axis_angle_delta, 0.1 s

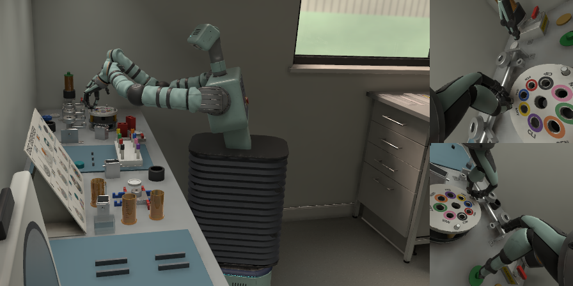R 704 -182 143, 0 0 -100, 77 64 0, 81, tips 13 -10 103, 18 89 104, 3 90 105. L 690 -27 115, -2 13 -99, -100 9 3, 8, tips 14 -28 104, 20 -51 106, 5 -48 105. Base. Camera -25 2100 713, 5 -95 -32, -99 -8 6

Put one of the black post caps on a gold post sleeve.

right position: 0.0 0.0 0.0; thumb: 0.0 0.0 0.0
left position: 0.0 0.0 -0.8; gripper: 0.0; thumb: 0.2 -1.1 -0.3; index: -0.1 0.7 -0.2; middle: 0.1 0.4 -0.2
base: 0.0 0.0 0.0
